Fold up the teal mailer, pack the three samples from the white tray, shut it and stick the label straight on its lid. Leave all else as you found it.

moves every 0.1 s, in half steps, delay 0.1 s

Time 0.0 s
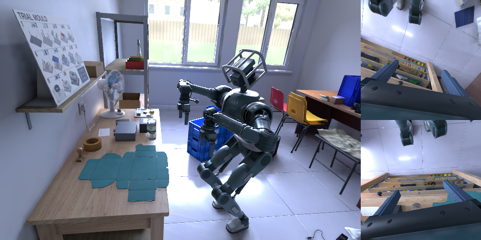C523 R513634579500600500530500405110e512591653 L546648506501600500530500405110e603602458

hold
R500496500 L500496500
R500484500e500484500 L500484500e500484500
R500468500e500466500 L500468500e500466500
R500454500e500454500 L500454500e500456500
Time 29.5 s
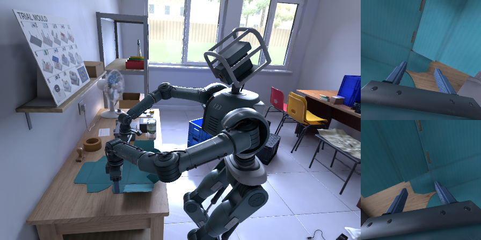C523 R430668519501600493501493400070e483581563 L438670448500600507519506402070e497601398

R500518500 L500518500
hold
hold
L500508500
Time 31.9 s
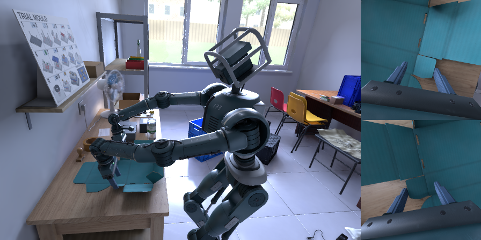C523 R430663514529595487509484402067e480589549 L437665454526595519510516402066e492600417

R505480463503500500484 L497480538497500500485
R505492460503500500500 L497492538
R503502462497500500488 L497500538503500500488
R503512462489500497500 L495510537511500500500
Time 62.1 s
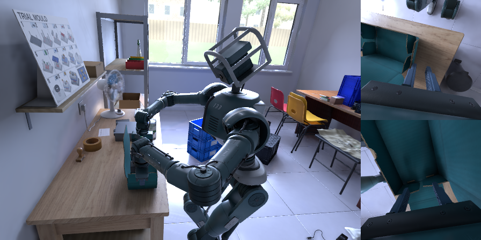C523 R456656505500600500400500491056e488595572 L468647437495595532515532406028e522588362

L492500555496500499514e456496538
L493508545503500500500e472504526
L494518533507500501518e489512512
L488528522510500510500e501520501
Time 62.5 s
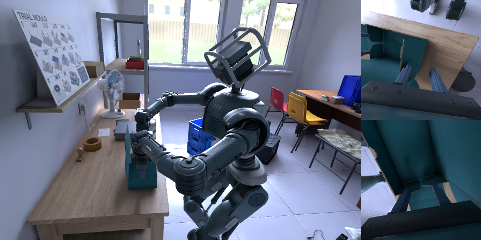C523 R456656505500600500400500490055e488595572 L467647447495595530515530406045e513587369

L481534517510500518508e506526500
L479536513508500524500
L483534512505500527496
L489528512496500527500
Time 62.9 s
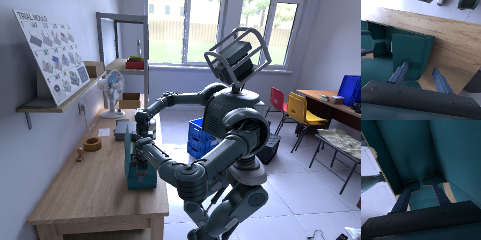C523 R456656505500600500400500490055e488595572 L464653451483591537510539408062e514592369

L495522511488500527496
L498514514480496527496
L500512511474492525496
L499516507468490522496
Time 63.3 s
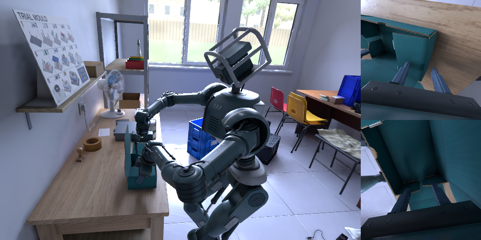C523 R456656505500600500400500490055e488595572 L462657454464589528504532405052e513594370

L496522499465488522496
L494516497476490513496
L497506497490496505496
L498504496497498500496
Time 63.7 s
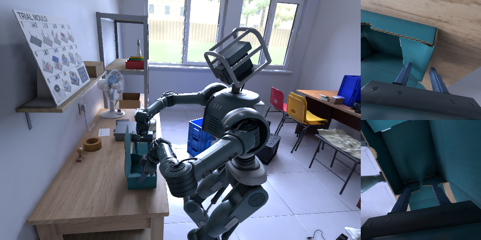C523 R456656505500600500400500490055e488595572 L462659455452587509508515401045e507597378

L498504496497498500496
L498504496497500500496
L498502496499500499496
L498504493499500499496
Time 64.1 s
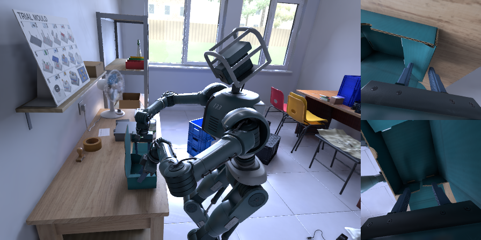C523 R456656505500600500400500490055e488595572 L462659455451587509507514401038e507597378

L500504494499498499495
hold
hold
L496518493485494507497e484502523
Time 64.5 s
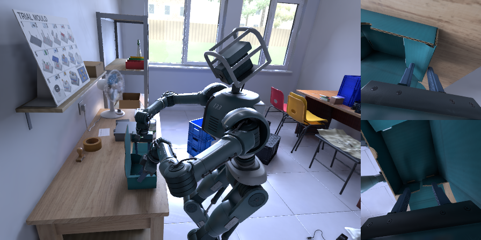C523 R456656505500600500400500490055e488595572 L462659455452587509508514401034e507597378

L491530489473486513493
L488536489473486513500
L487536488480490509500
L487532488486492503500
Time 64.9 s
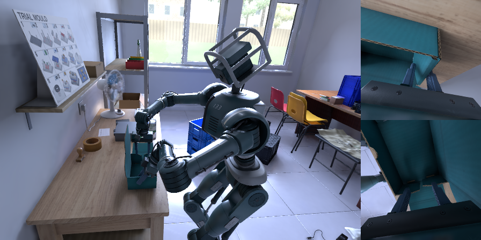C523 R456656505500600500400500490055e488595572 L461665454444583493515501401027e503599385

L490526488489492500500
L494518486
L498514484494496497490
L498512484494496497490
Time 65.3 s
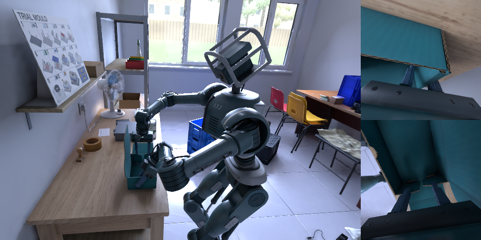C523 R456656505500600500400500490055e488595572 L459667453443581487518497402029e501602388

L498512484494496497490
R501512501 L497512486494496497490
L498512487493496496490
L497514489493496496490
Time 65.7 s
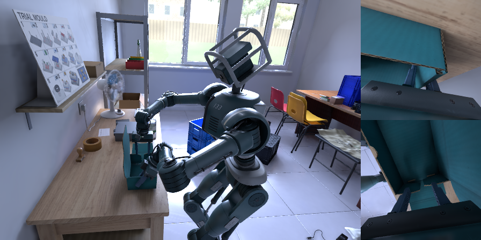C523 R456656505499600500400499490054e488595572 L459667453443581488518498402021e502602388

L498514490491496495490
L498514490491496495491
R501512501500500497500 L497512492491496495491
L498512493493496496492
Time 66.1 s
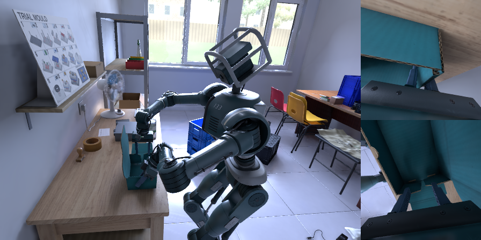C523 R456656505499600500400499490055e488595572 L459668452443581488518497402013e502602387

L497510497497498497495
L497512497501500499495
L497512497504504498495
L497512497506506500500
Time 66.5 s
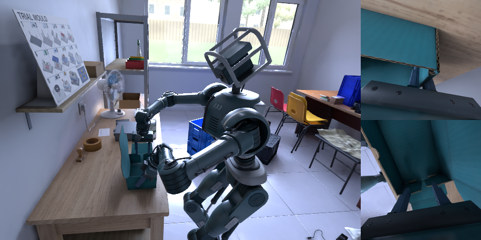C523 R456656505499600500400499490055e488595572 L459668452443582490516499401009e503602386

L499510499508508500500
L497508500513510501500
R500512503
L499510499504504498500
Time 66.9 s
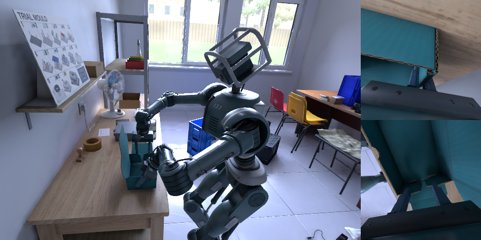C523 R457656505500600500400500490055e488595572 L459668452442581494514503401010e504602384

L500512497499502499500
L500512497497500497500e496496504
L500512497497498497500
hold
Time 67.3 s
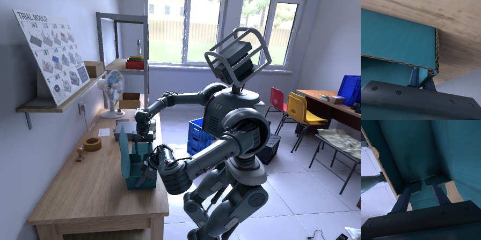C523 R457656505500600500400500490055e488595572 L459668452443581492515500401009e503602385

hold
L500518494497498497506
L500524494
L500530494497498497500
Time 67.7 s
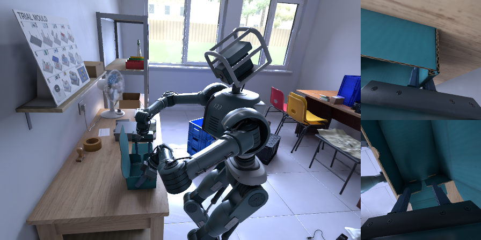C523 R457656505500600500400500490055e488595572 L459668452443581491516500401010e503601385

L500530494
L501528493496498499500
L500528492494496497511
hold
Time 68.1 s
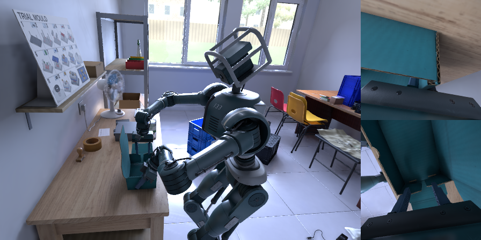C523 R457656505500600500400500490054e488595572 L459670452443582490516499401014e503603386

hold
hold
hold
L497518492494496503500
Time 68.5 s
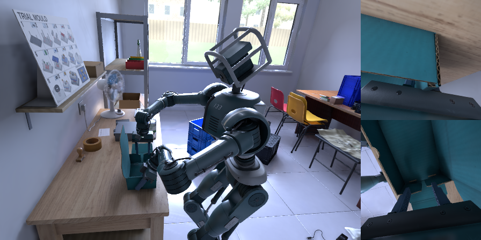C523 R457656505500600500400500490054e488595572 L460671451445583489517498401021e503603387

L497518492492494503500
hold
L497518494
hold
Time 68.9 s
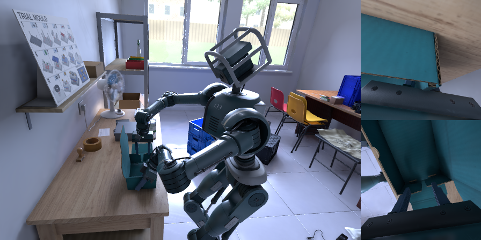C523 R457656505500600500400500490054e488595572 L460671451446583486519495402021e502603388

hold
L497524494
L497532494
L497538494
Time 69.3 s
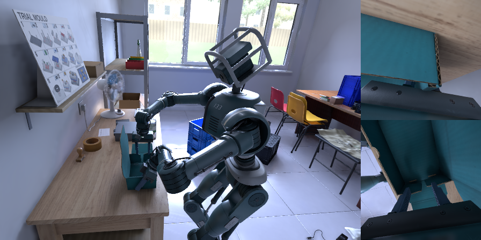C523 R457656505500600500400500490054e488595572 L460671451446583486519495402021e502603388

L497542494
L497542494
L496540493
L496528493
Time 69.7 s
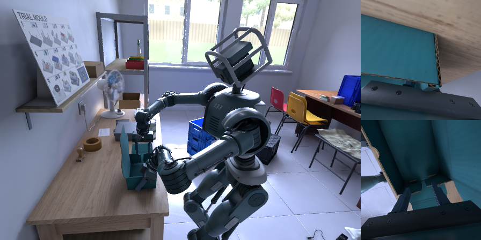C523 R457656505500600500400500490054e488595572 L460671451447584487518496402021e503603387

L496514493
L494512494
hold
hold
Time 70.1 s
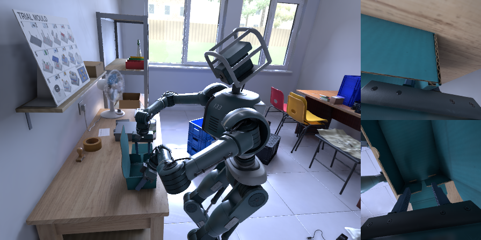C523 R457656505500600500400500490054e488596572 L460671451447583486519495402021e502603387

hold
L496524496
L496532496e499510510
L497540494
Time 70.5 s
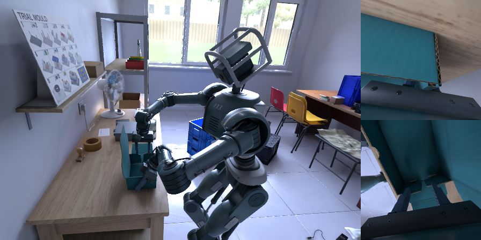C523 R457656505500600500400500490054e488595572 L460671451446583486519496402021e503604387

L497546494
L497546494
hold
L496528493
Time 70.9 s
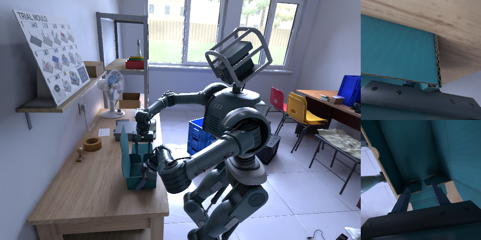C523 R457656505500600500400500490054e488595572 L460672451447584487518496402021e502603387

L496514493
L494512494
L494512494
hold
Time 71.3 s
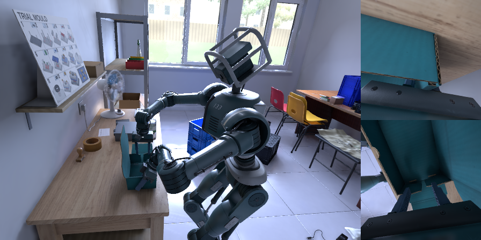C523 R457656505500600500400500490054e488595572 L460671451447583486519495402021e502603388

hold
R501504501498494517500
R500496500497488533513
R497496500497490530500
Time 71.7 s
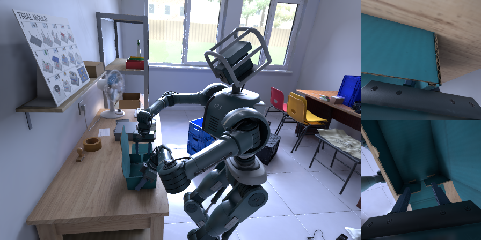C523 R457655504492600499401492488055e489595573 L460671451446583486519495402021e502603388

R492500500499494516522
R487506499500498503500
R487510499501500493500
R492512500502500486500
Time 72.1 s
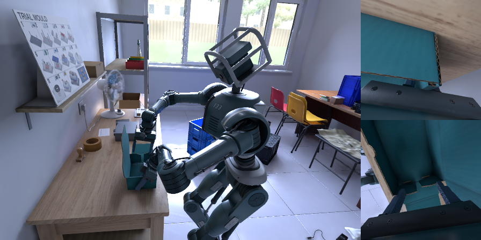C523 R455654504483599497403483484080e490594576 L460671451446583486519495402021e502603388

R494514500504500482500
R496516502504500479500
R496518502504500482496
R499514501503500489500
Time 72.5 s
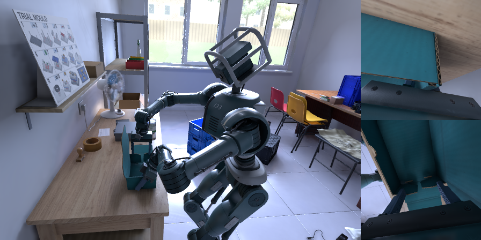C523 R454656504498600500401498484081e488595572 L460671451446583485519495402021e502603388

R501512501500500494494
R504512501
R506512503
R506512503
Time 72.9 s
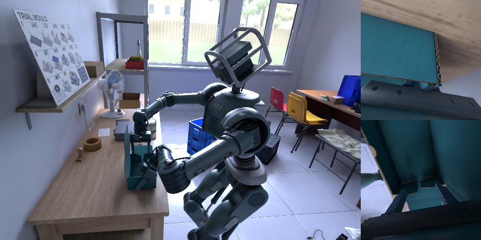C523 R454656504500600500401500484073e487595571 L460671451446583485519495402021e502603388

hold
hold
R504490501 L497508500502502504496
R503468503501498496496 L497502503506504506500
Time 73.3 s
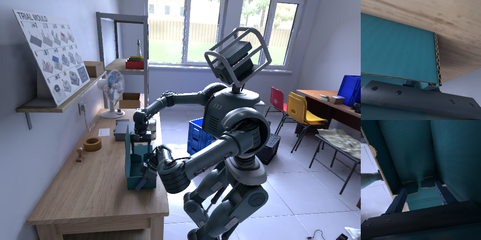C523 R454656504500600500401500484073e488595571 L460671451446583486519495402020e502603388

R502458504499492499500 L497500500504504504496
R502462507499484501496 L499500499
R502470513493466504500 L499502499499500501496
R503476517490448507496 L497502497
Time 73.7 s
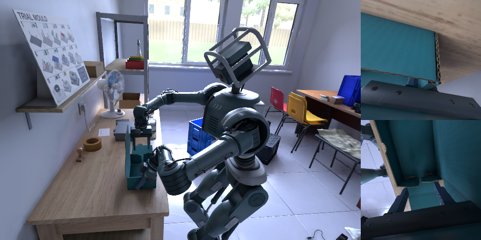C523 R455648505500600499403500476065e488592572 L459670451445583490516499401010e503603386

R503484523486440509500 L501502487499500501497
R503488523486436509496 L502502477
R505490527485430510500 L503502467e512490476
R505490530483424512496 L505502460e515486470
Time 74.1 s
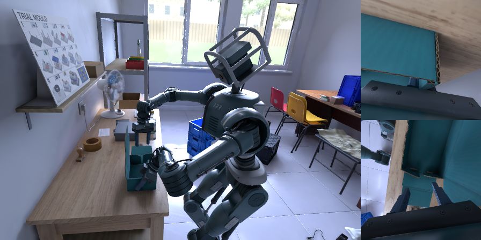C523 R455644510497599488424490436057e492590581 L460670449444582490516499401010e504603384

R501496534483426512500 L506502459
R500504535486430512496 L505502460
R495514537488438510500 L503502465499500501500
R493522540489444509496 L503502470
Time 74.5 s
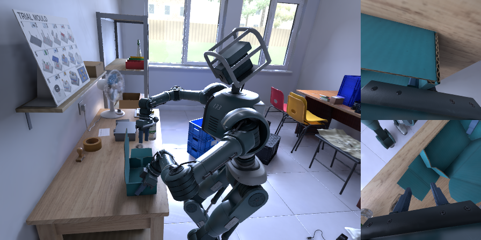C523 R456644517498597475467476409049e500591591 L461670440444582490516499401009e508600378

R487534546489446509500 L502508483
R483546550489446509496 L500514494
R484558543492456506500
R487564529493470504496e507518501 L500514497
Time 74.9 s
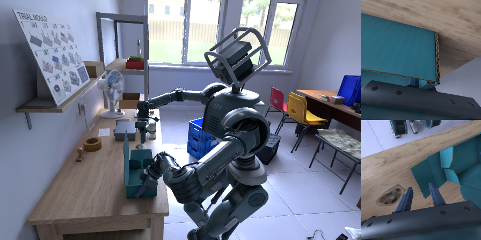C523 R453651527503595468505468406041e505594595 L461670438444582490517499401009e510600375

R495568511497484503500e500518494
R497562500500494503496
R500540497
R499514499500500500496
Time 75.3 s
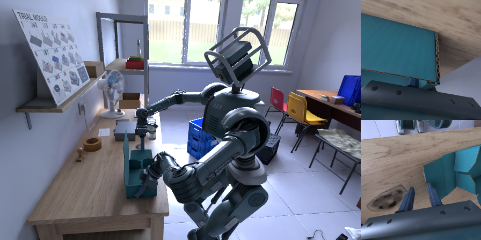C523 R452665529505594466515466407033e506598594 L461670438444582490517499401009e510600375

hold
R500500497501500499496
hold
R499502499500500500496
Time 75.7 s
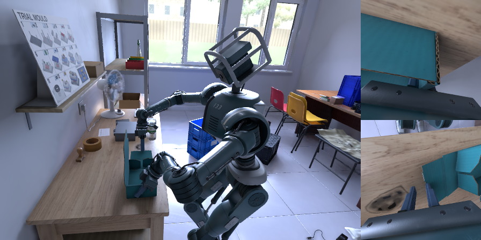C523 R452665529505594466515466407025e506599594 L461670438444582490517499401009e510600375

hold
R500500500500500500496
R500500500
R500500500500500500496
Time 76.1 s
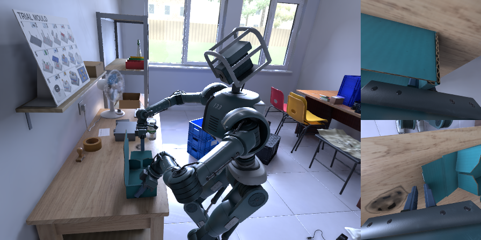C523 R452665529505594466515466407017e506599594 L461670438444582490517499401009e510600375

hold
R499502499500500500497
hold
R499502499500500500497
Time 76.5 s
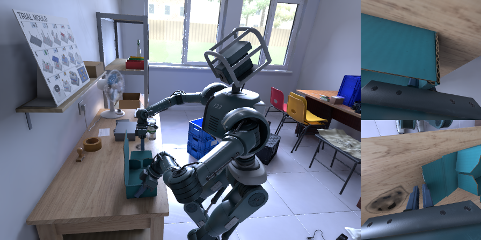C523 R452665529505594466515466407010e506599594 L461670438444582490517499401009e510600375

hold
R499500501501500499497
R493508499
R486518495500498500500
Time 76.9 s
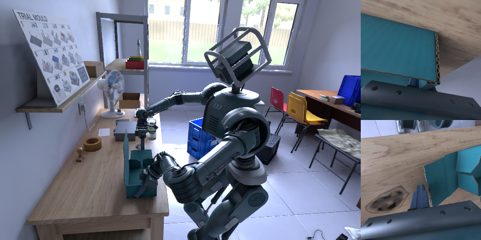C523 R452665529505594467515466407000e506599594 L461670438444582490517499401009e510600375

R488516489
R495504485500498500500
R501484482
R501464482
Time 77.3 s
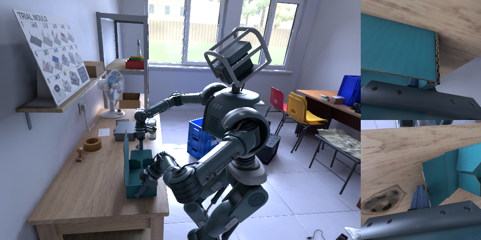C523 R450667526506594467516466407000e504600592 L461670438444582490517499401009e510600375

R501452479
R502452474
R502454469
R503458465499500499516
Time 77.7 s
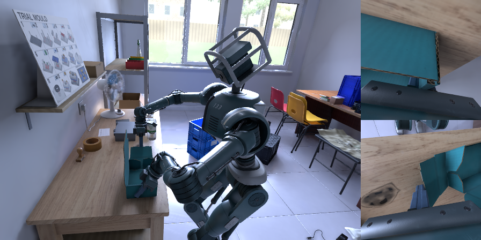C523 R451657522506594467517466407000e502597591 L461670438444582490517499401009e510600375

R505462466
R505468472
R505472469
R506474459500500500508
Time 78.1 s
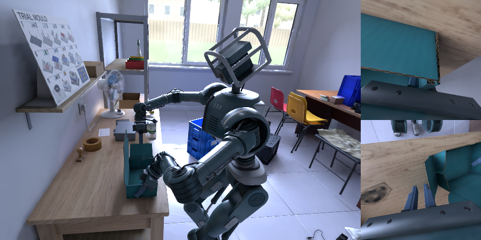C523 R452650515506594466516466407016e500595589 L461670438444582490517499401009e510600375

R506474448503500500500
R507478440507500501508
R510486437507500501500e466484460
R510494440507500501500e471488461
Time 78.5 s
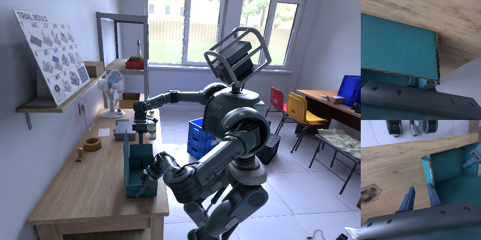C523 R454644504505595469517469406032e495593584 L461670438444582490517499401009e510600375

R506500459
hold
hold
hold
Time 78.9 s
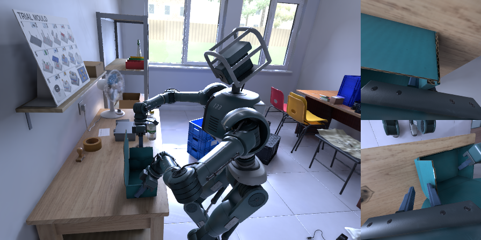C523 R455644497505596472517471406032e490592577 L461670438444582490517499401009e510600375

hold
hold
R497504500
hold
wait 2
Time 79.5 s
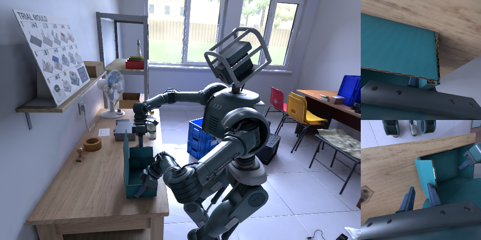C523 R455644498505596471517471406032e490592578 L461670438444582490517499401009e510600375

R500510489496500499513
R501518479492500500526
R495528473487500505500
R488534475485500513521
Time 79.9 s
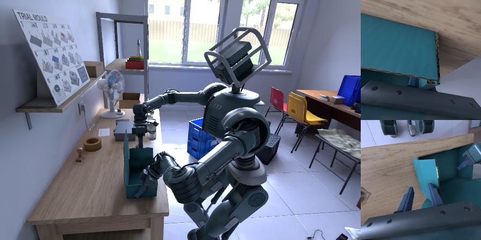C523 R455646496505595469517468407041e491594577 L461670438444582490517499401009e510600375

R487536479484500520500
R490534482487500526496
R495528485495500528496
R500520486504502528496
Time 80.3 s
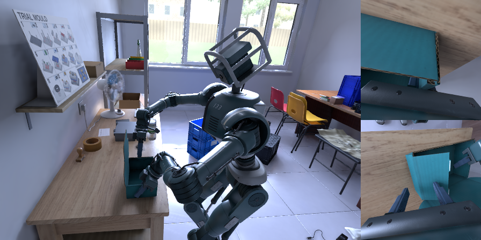C523 R453652491493590458522460411060e493599579 L461670438444582490517499401009e510600375

R502512486511504529496
R502510486516506529496
R500516492522510532496
R497522497525512532496
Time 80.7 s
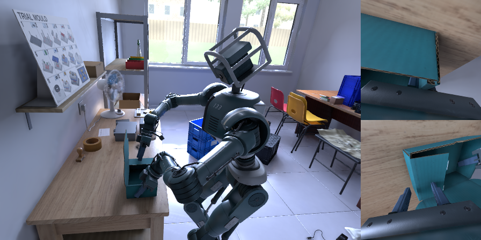C523 R454655488473589464527471408052e493600579 L461670438444582490517499401009e510600375

R494516500519510521496
R497506500507504507496
R497504500503500500496
R497504503501500499496
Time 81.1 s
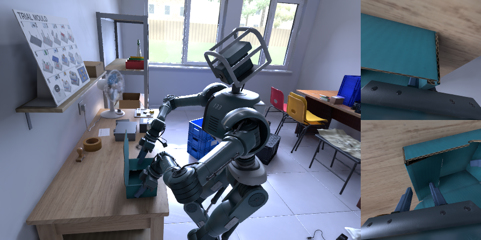C523 R453657488457587476525486404045e491602574 L461670438444582490517499401009e510600375

R497504503501500499496
R496510504506504506489
R492522506516510515500
R489534506519514521495
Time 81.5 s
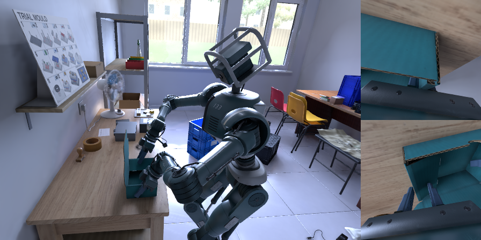C523 R453658487455587477524487404032e491602573 L461670438444582490517499401009e510600375

R485538505516512518500
R485538505514510511500
R486532506511508505500
R490524507509506503500
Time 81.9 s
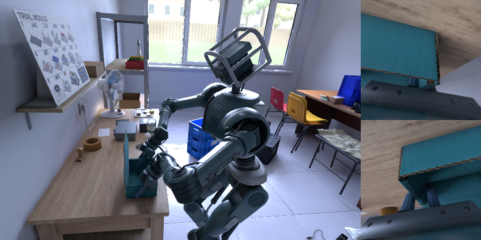C523 R451664488443582491517501401027e489606567 L461670438444582490517499401009e510600375

R493512510506504500500
R493510513506504500472
hold
hold
